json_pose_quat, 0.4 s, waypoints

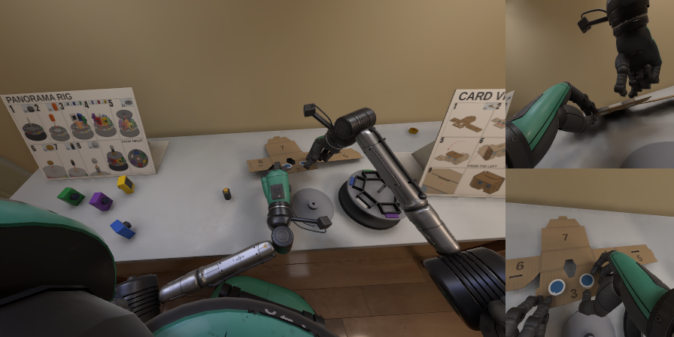R 537 -34 66, -29 34 -89, 93 -13 -35, 21, tips 17 21 107, 17 71 109, 6 45 65, -10 43 57, -21 41 52. L 479 37 65, 82 6 -57, -51 -36 -78, 0, tips 15 -41 124, 23 -51 125, 6 -55 125, -10 -40 59, -21 -39 53. Base. Camera 133 23 507, 60 20 -78, 27 -96 -4
{"right": {"position": [0.537, -0.034, 0.066], "rotation": [0.231, -0.752, -0.617, 0.003], "gripper": 0.021, "thumb": [0.017, 0.021, 0.107], "index": [0.017, 0.071, 0.109], "middle": [0.006, 0.045, 0.065], "ring": [-0.010, 0.043, 0.057], "little": [-0.021, 0.041, 0.052]}, "left": {"position": [0.479, 0.037, 0.065], "rotation": [0.285, -0.736, 0.491, -0.369], "gripper": 0.000, "thumb": [0.015, -0.041, 0.124], "index": [0.023, -0.051, 0.125], "middle": [0.006, -0.055, 0.125], "ring": [-0.010, -0.040, 0.059], "little": [-0.021, -0.039, 0.053]}, "base": [0.000, 0.000, 0.000]}

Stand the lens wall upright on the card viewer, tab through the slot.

{"right": {"position": [0.535, -0.049, 0.099], "rotation": [0.183, -0.715, -0.669, -0.088], "gripper": 0.026, "thumb": [0.016, 0.018, 0.106], "index": [0.016, 0.076, 0.108], "middle": [0.006, 0.044, 0.073], "ring": [-0.010, 0.041, 0.061], "little": [-0.021, 0.040, 0.057]}, "left": {"position": [0.479, 0.048, 0.068], "rotation": [0.245, -0.752, 0.494, -0.361], "thumb": [0.017, -0.060, 0.115], "index": [0.021, -0.042, 0.121], "middle": [0.005, -0.046, 0.121], "ring": [-0.010, -0.042, 0.056], "little": [-0.021, -0.040, 0.052]}}
